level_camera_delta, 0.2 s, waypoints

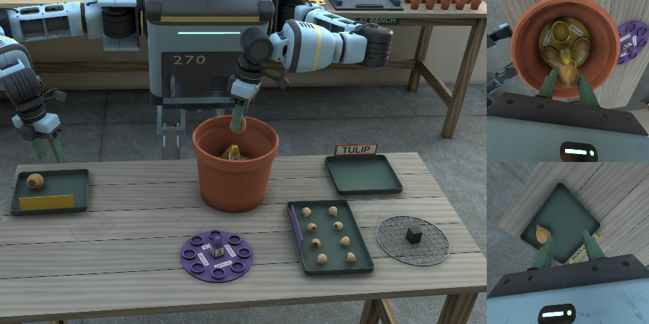R -447 894 1261, 19 98 4, 89 -16 -43, 53. L 30 791 1302, -16 99 -6, -29 -10 -95, 39. Base. Camera 1780, 3 58 82, 100 -5 0

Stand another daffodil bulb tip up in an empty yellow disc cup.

R456544512494478517500 L534538504507473481496
